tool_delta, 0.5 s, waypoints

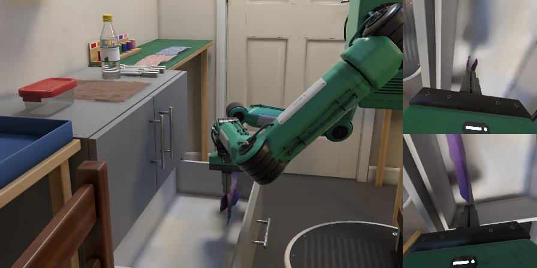R 124 661 1568, 0 100 0, -98 0 22, 2. L 83 657 1378, 1 100 -1, -98 1 22, 2. Base. Camera 1127, 0 32 95, 100 0 0

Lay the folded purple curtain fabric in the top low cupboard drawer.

R499490521500500501498 L501490519499499500498 B500500500
